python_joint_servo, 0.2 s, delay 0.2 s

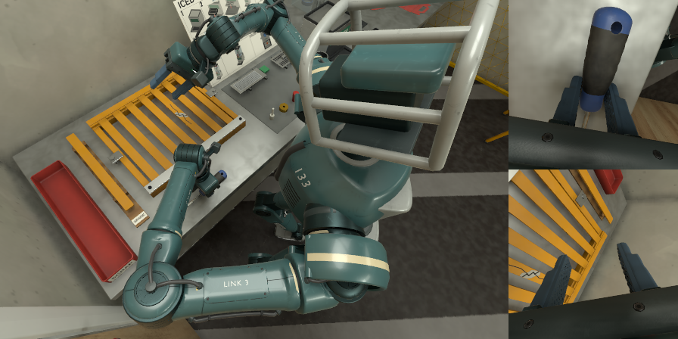R joints 98 59 -69 128 71 -79 138, 473 -175 250, 73 23 -64, 59 28 76, 56. L joints 98 16 -102 107 -83 76 -40, 365 -7 15, -4 -4 -100, -78 62 0, 28. Torso joints 322. Base. Camera 213 295 743, 1 -47 -88, -99 -11 4
right.servo_j([1.712, 1.034, -1.202, 2.232, 1.245, -1.373, 2.403])
right.gripper.move(0.056)
left.servo_j([1.705, 0.281, -1.789, 1.866, -1.456, 1.318, -0.690])
left.gripper.move(0.028)
torso.move(0.322)
base.move(0.000, 0.000, 0.000)

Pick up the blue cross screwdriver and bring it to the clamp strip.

right.servo_j([1.720, 1.009, -1.192, 2.201, 1.293, -1.380, 2.380])
left.servo_j([1.748, 0.299, -1.744, 1.877, -1.407, 1.357, -0.698])
left.gripper.move(0.000)
